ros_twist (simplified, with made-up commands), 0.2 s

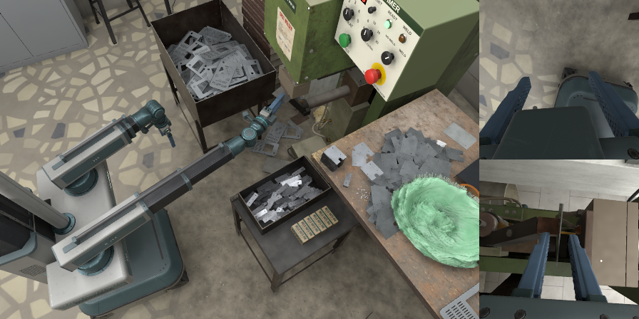R 963 142 884, 85 52 1, -1 0 100, 26. L 446 313 643, 0 0 -100, 34 -94 0, 80. Camera 494 -677 2008, 15 47 -87, 93 -37 -5

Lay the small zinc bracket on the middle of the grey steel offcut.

right_twist: {linear: {x: -0.015, y: -0.008, z: 0.000}, angular: {x: 0.00, y: 0.00, z: 0.00}}
right_gripper: {position: 0.026}
left_twist: {linear: {x: 0.000, y: 0.000, z: 0.000}, angular: {x: 0.00, y: 0.00, z: 0.00}}
left_gripper: {position: 0.080}
